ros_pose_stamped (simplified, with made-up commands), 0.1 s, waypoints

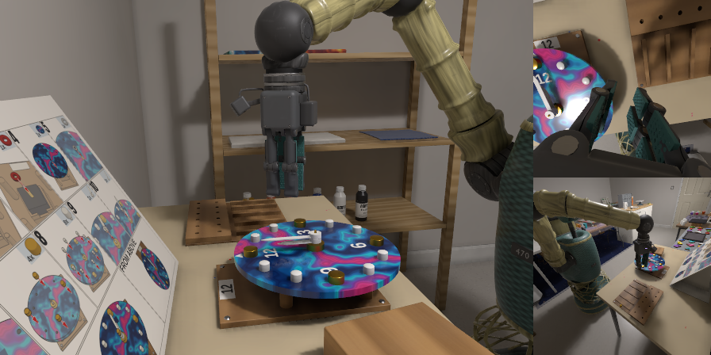R 711 0 116, -1 0 -100, -55 -84 1, 28. Camera 889 598 284, -23 -94 -25, -97 24 -2
pose: {position: {x: 0.7107, y: 0.0002, z: 0.1157}, orientation: {x: 0.958, y: -0.285, z: -0.002, w: 0.003}}
gripper: {position: 0.0280}

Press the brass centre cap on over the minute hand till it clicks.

pose: {position: {x: 0.7110, y: -0.0521, z: 0.1115}, orientation: {x: 0.931, y: -0.364, z: -0.002, w: 0.003}}
